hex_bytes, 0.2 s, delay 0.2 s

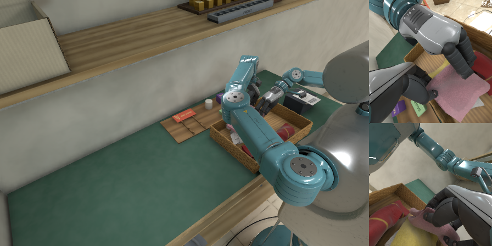R 305 660 772, -39 88 -26, -73 -47 -49, 6, tips 16 39 123, 21 60 125, 5 60 125. L 250 670 845, -39 88 -26, -73 -47 -49, 7, tips 16 -38 123, 21 -59 125, 4 -60 124. Base. Camera 794, -4 66 75, 100 6 0

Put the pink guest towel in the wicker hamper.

7FA7BA809800800800FFF8008008008008008008008008008007BB80A800800800FFF800800800800800800800800800800800800
